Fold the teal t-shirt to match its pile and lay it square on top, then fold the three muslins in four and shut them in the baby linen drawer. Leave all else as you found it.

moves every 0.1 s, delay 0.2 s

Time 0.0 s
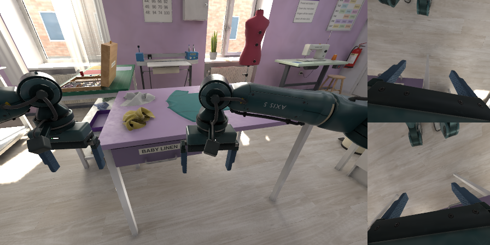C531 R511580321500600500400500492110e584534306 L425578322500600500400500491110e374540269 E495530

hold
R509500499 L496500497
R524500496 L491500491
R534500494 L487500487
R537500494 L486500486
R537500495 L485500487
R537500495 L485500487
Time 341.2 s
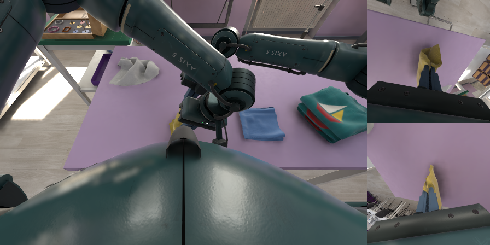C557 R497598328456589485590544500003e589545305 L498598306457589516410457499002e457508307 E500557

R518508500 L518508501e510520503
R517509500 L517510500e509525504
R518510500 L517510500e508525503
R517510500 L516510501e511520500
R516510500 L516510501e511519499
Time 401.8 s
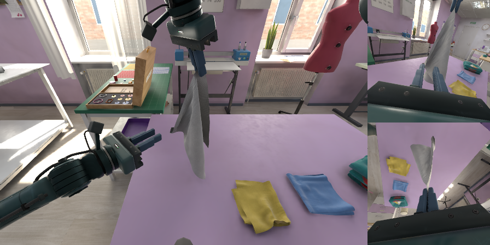C536 R507532349531593522442500582002e549490290 L477571335571505571571499429022e377582255 E500535

L515500515e517512517
L516501516e517509518
L516501516e516506518
L515500515e516505517
L514501515e515505515
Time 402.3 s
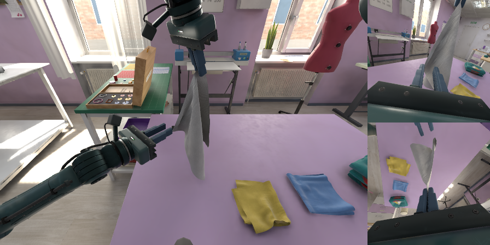C536 R507532349531593522442500582002e549490290 L485571343571505571571499429022e385587264 E500535

L513500514e514504514
L512500513e513502513
L510500511e511501511
L509500509e509501509
L505501505e506501505
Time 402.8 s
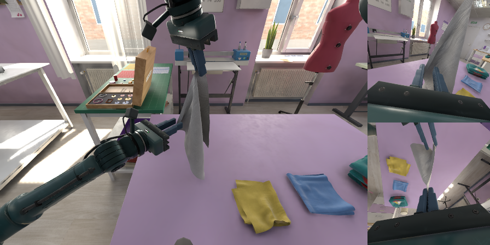C536 R507532349531593522442500582002e549490290 L493571350571505570571499429022e392589272 E500535

Le502500502
hold
hold
hold
hold
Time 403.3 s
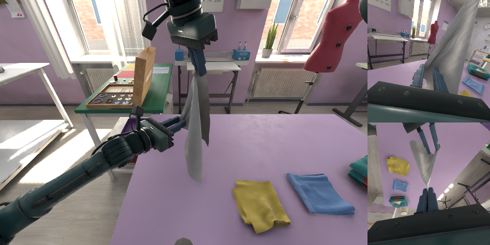C536 R507532349530593522442500582002e549490290 L495571353571505571571499429022e395589274 E500535

hold
hold
hold
hold
hold
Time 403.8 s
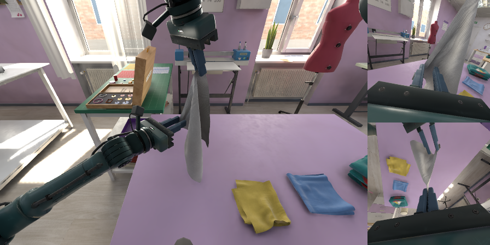C536 R507532349530593522442500582002e549490290 L495571353571505571571499429022e395589274 E500535

hold
hold
hold
hold
hold
